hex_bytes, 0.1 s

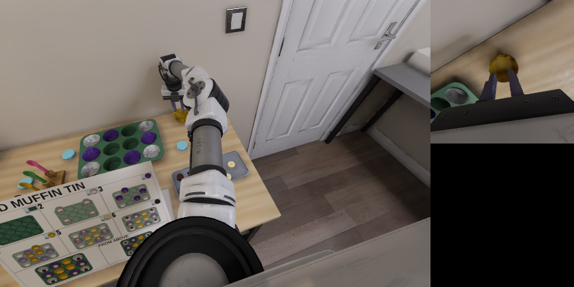R -175 590 673, 0 100 0, 100 0 8, 25. Base. Head -16 52. Camera 669, 0 79 62, 100 0 0

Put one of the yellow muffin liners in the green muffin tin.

804807850800800800C4D800800800800800
